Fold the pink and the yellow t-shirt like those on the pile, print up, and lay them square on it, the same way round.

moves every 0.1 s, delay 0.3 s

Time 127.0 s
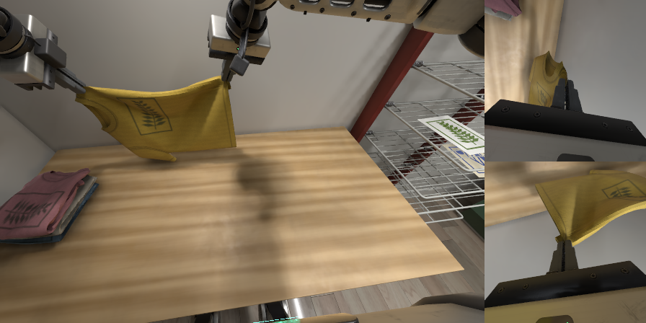C549 R488548358469582548406478475002e572507304 L403550348493585553490447584004e376526259 E494549

R501511487 L502511487
R502511487499500500500 L502511487
R502511486498500500500 L501511486499500500500
R502512486 L501512486
R502512487 L502511487499500500500
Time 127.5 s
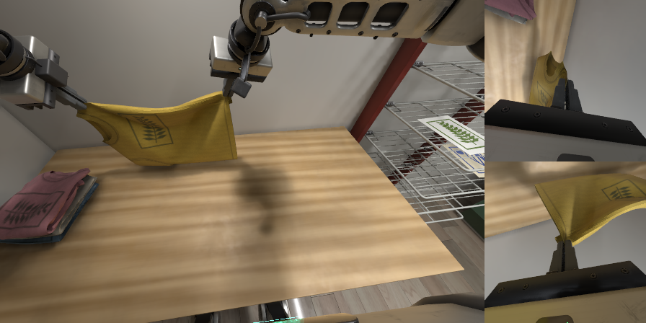C549 R489554351469583547406478476002e575509304 L404556342494586551490449585004e373528253 E494549

R502511488499500500500 L502511488499500500500
R501511488 L502512488
R501511488499499499500 L501512488499500500500
R501511488e503499499 L501511488
R502512488499500500500 L501511488499500500500
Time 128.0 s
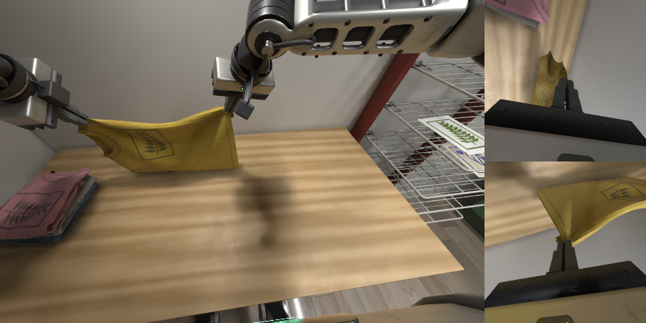C549 R490561344469584545406477477002e578511304 L405563334494587549490450586004e371530247 E494549

R501511488 L502511488499500499500
R501511488499500500500 L502512488499500499500
R502512488 L501512488499500500500
R502512488499500500500 L501511488499500500500
R501511489 L502510489
